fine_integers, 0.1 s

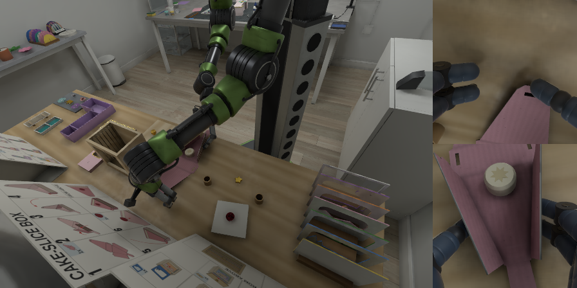R 374 98 24, 63 31 -71, 43 -90 0, 58, tips 0 -37 146, 12 39 147, -12 37 147. L 580 268 20, -7 8 -99, 59 -80 -10, 46, tips 0 32 129, 12 -31 130, -12 -31 130. Base. Camera 496 638 593, -23 -63 -74, -89 45 -10
37364,9771,2405,-26868,-6092,-11061,5841,0,-3729,14564,1152,3895,14691,-1151,3750,14671,58015,26797,2048,-28902,-9570,652,4585,0,3220,12944,1152,-3078,13030,-1151,-3071,13004,0,0,0

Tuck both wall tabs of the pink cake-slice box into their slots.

37388,9791,2404,-26858,-6088,-11084,5705,0,-3713,14560,1152,3740,14675,-1152,3781,14670,57385,26387,4960,-28903,-9542,672,4617,0,3287,12973,1151,-3102,13039,-1151,-3089,12993,21,2,-2
